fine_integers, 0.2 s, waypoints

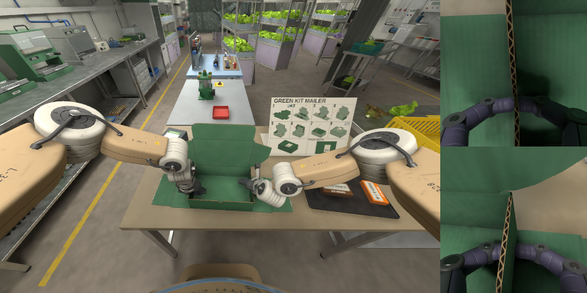R 481 -132 7, 67 10 -73, 4 -99 -10, 0, tips 0 -7 129, 0 8 130. L 416 116 4, 20 -1 -98, -5 -100 0, 0, tips 0 9 129, 0 -5 129. Base. Head 0 44. Camera 101 -1 596, 72 0 -70, 0 -100 0
48053,-13202,665,-28284,-52,-10948,0,0,-732,12877,0,786,12954,41553,11561,393,31151,-787,3183,0,0,947,12937,0,-548,12854,0,0,0,8,7691

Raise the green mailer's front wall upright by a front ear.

47933,-13130,151,-27675,-227,-12473,0,0,311,12186,0,-1054,11771,41620,11496,56,31121,-723,3249,0,0,-175,12191,0,1146,11852,19,-5,0,-20,7677
